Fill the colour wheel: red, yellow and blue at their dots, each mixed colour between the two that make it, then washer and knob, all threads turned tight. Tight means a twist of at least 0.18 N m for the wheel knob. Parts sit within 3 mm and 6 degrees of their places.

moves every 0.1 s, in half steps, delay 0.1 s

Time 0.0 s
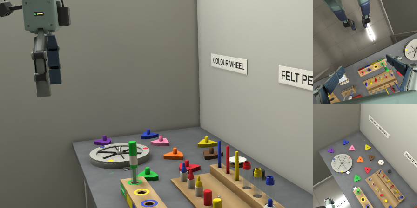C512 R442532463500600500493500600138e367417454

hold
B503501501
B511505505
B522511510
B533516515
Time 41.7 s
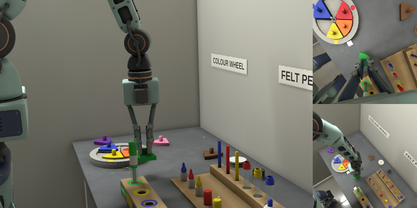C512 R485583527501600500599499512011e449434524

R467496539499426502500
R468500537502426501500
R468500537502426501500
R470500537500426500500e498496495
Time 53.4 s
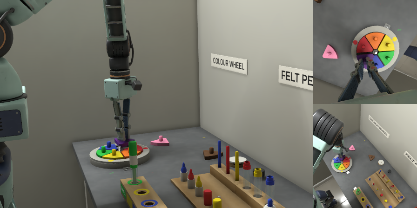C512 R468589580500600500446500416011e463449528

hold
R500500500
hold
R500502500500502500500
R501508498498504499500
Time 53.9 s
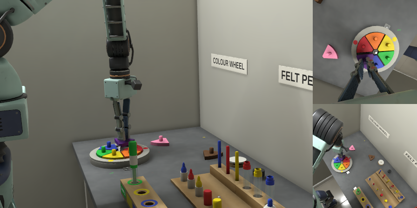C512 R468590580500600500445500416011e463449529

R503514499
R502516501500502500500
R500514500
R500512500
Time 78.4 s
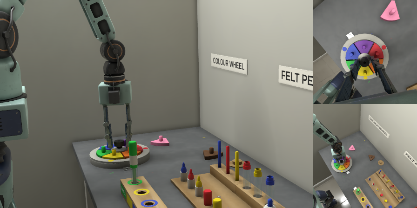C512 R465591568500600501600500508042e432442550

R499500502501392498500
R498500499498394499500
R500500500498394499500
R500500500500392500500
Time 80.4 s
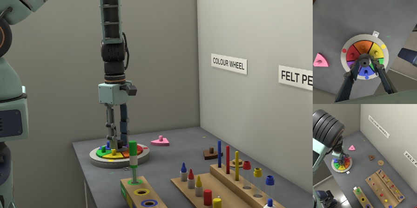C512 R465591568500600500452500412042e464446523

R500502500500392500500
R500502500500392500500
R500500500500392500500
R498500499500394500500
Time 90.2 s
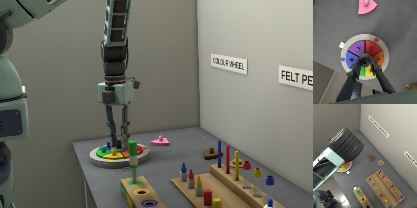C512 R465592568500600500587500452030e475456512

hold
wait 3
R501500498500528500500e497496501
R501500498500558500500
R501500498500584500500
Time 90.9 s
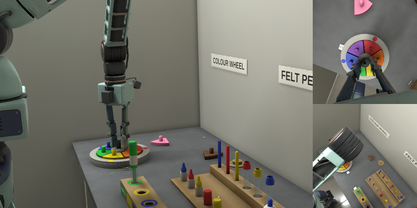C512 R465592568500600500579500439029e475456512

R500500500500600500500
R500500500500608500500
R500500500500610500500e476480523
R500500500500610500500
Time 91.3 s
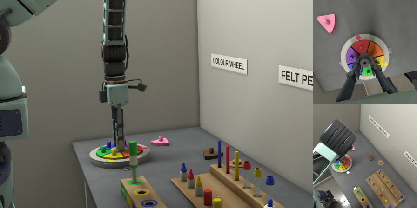C512 R465592568500600500516500401029e470451517

R500500500500608500500
R500500500500608500500
R500500500500608500500
R500500500499608502500
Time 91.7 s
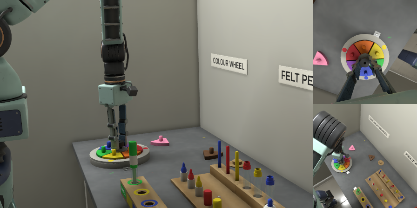C512 R465592568500600500438500421029e464447523

R500500500499610502500
R500500500497608501500
R500500500497608501500
R500500500499608502500
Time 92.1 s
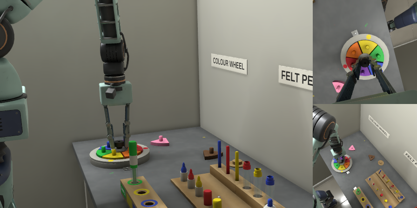C512 R465592568500600500400500492029e457444530

R500500500499608502500
R500500500499608502500
R500500500499608502500
R500500500500608500500
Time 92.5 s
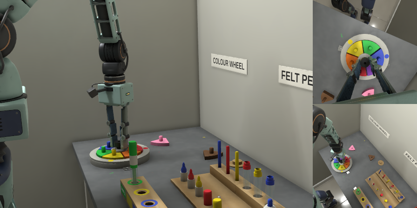C512 R465592568500600500426500568029e450442536

R500500500500608500500
R500500500500608500500
R500500500500608500500
R500500500500608500500
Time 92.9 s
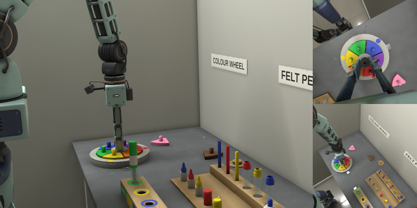C512 R465592569500600500500500600029e444441541

R500500500500608500500e480500518
R500500500500610500500
R500500500500608500500
R500500500500608500500
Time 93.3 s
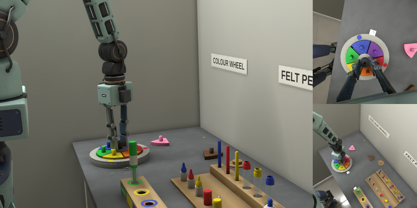C512 R465592569500600500574500567029e439441546

R500500500500608500500
R500500500500606500500
R500500500500604500500
R500500500500590500500
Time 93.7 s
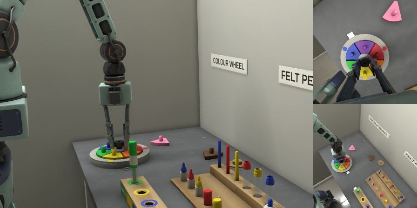C512 R465592569500600500600500491029e432442551

R500500500500568500500
R500500500500538500500
hold
hold
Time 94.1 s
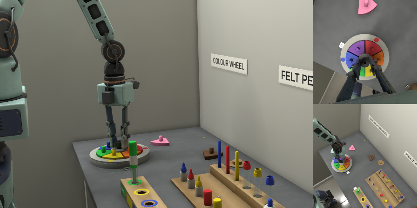C512 R465592569500600500587500451029e428444554

R500500500500498500512
hold
hold
hold
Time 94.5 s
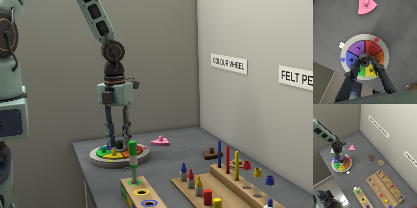C512 R465592569500600500587500451042e428444555

R503500499500496500500
R501500498500474500500
R500500500500446500500
R499500502500418500500
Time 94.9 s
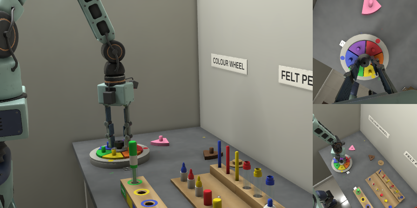C512 R465592569500600500593500464042e429443554

R500500500500398500500
R500500500500392500500
R500500500499394502500
R500500500500392500500
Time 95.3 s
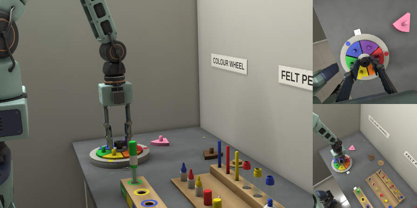C512 R465592568500600500592500538042e434442550

R500500500500392500500
R500500500500392500500
R500500500500392500500
R500500500500392500500e535500471
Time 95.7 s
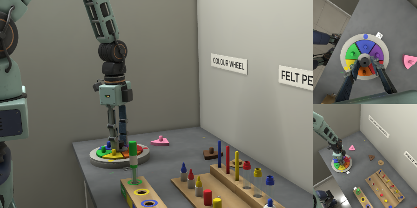C512 R465592569500600500535500594042e440441545

R500500500499392502500
R500500500499394502500
R500500500500392500500
R500500500502392501500
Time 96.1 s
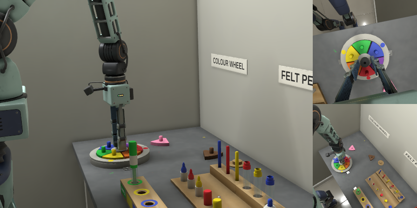C512 R465592569500600500454500589042e447441539

R500500500502392501500
R500500500500392500500
R498500499500392500500
R500500500500392500500
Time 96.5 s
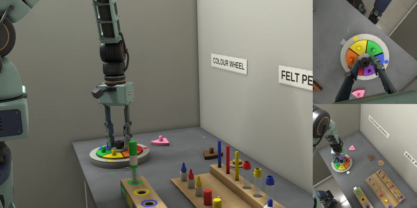C512 R465592569500600500404500526042e453442534

R501500498500394500500
R500500500500392500500
R500500500500392500500
R500500500500394500500
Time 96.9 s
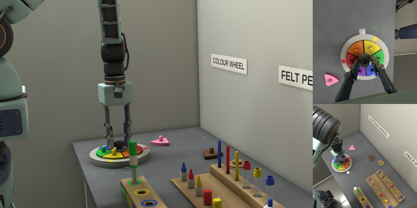C512 R465592568500600500415500447042e460445527

R500500500502394501500
R500502500502392501500
R501502498500392500500
R500500500501392498500
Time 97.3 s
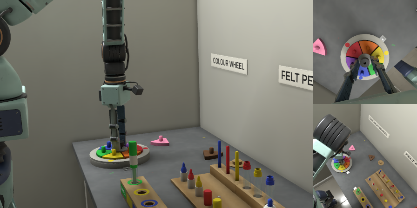C512 R465592568500600500481500402042e467449521

R500500500501392498500
R500500500500392500500
R500500500500394500500
R500500500500410500500e523522475
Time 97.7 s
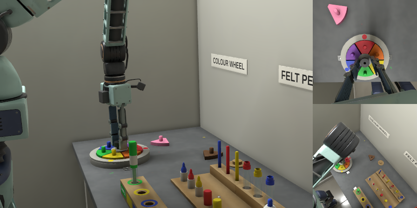C512 R465592568500600500559500419042e472453515

R500500500500430500500
R500500500500462500500
R500500500
hold
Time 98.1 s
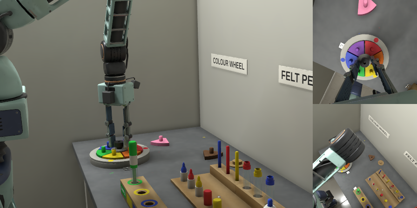C512 R465592568500600500587500451042e476456511

R500502500500500500460
R500500500500500500460
R500500500500500500460
R500500500500500500465
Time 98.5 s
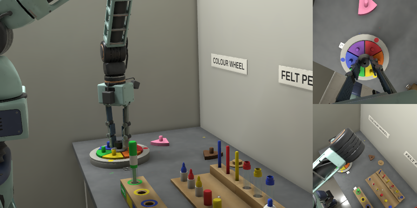C512 R465592568500600500587500452030e476456512

R501500498
hold
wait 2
R501500498500528500500
R501500498500558500500
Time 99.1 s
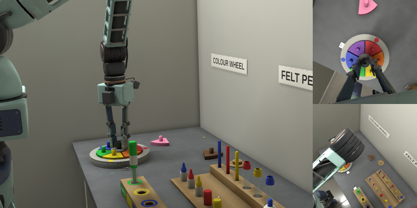C512 R465592568500600500588500452029e476456512

R501500498499584502500
R501500498499600502500
R501500498500606500500
R500500500500608500500
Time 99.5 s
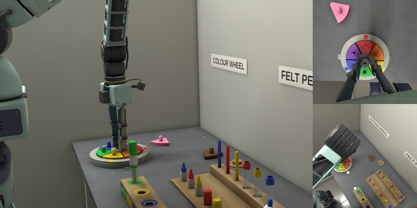C512 R465592568500600500546500411029e472453515

R500500500500608500500
R500500500500608500500e476484523
R500500500500608500500
R500500500500608500500
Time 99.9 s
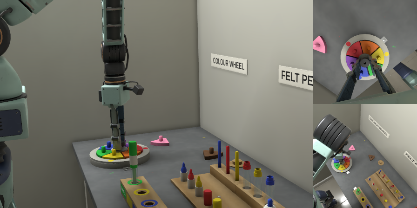C512 R465592568500600500467500406029e467448521

R500500500500608500500
R500500500500606500500
R500500500499608502500
R500500500499606502500
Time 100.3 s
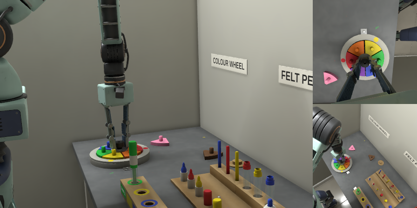C512 R465592568500600500408500460029e460445527

R500500500499608502500
R500500500499608502500
R502500501499608502500
R502500501499608502500
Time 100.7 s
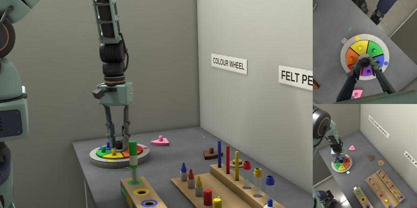C512 R465592568500600500408500540029e453442534

R502500501500606500500
R502500501500606500500
R502500501500608500500
R502500501500608500500
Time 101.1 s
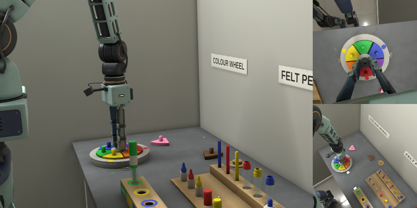C512 R465592568500600500466500594029e447441539

R502500501500608500500
R502500501500606500500
R503500499500608500500
R503500499500608500500
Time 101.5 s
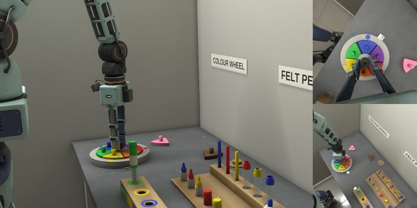C512 R465592569500600500546500589029e441441544

R503500499500606500500e477502521
R501500498498602499500
R501500498498588499500
R501500498500570500500
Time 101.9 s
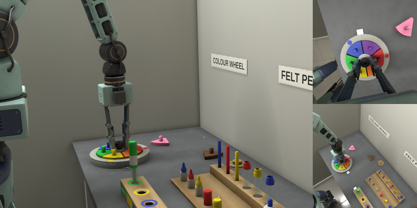C512 R465592569500600500596500528029e435442549

R501500498500554500500
R501500498498544499500
R501500498497540501500
R501500498500540500500
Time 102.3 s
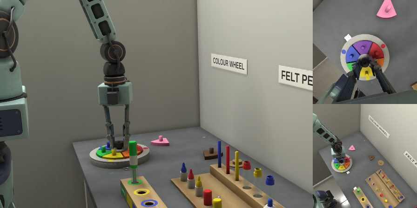C512 R465592569500600500599500484029e431443552

R501500498500542500500
R501500498500540500500
R500500500500526500500
hold
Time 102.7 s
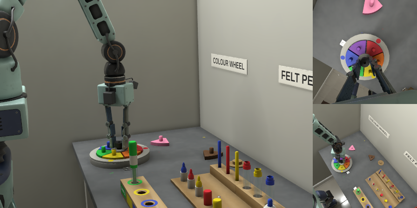C512 R465592569500600500590500457030e429443554

R502500501
hold
R502500501500502500515
hold
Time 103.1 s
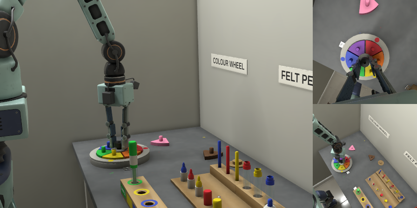C512 R465592569500600500588500453030e429444554

hold
hold
hold
hold
R500490500
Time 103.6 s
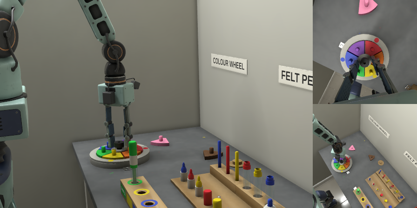C512 R465592569500600500588500452045e429444554

R500476500
R498454499e475470477
R498434499e463460468
R500418500e455454462
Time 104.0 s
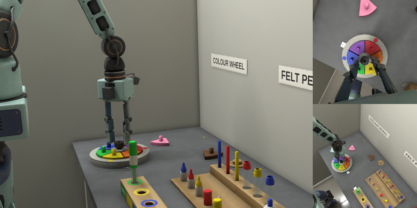C512 R465587569500600500588500453045e426440552

R500410500e453452457
R500414500e460458456
R500426500
R502448501
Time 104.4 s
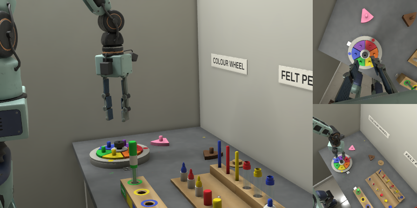C512 R465568569500600501588500453045e416430542

R502468501
R502486501
hold
hold
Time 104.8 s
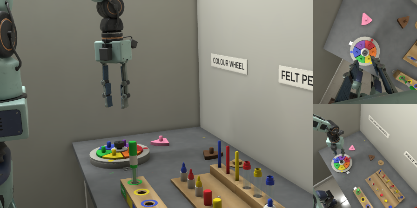C512 R465560569500600500588500453045e413426537

hold
hold
hold
hold
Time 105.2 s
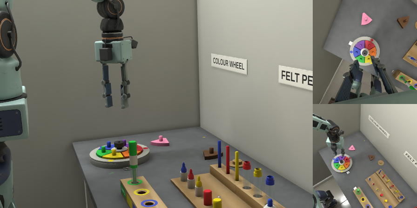C512 R465560569500600500588500453045e413426537

hold
hold
hold
hold
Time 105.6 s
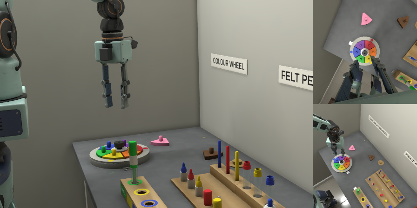C512 R465560569500600500588500453045e413426537

done
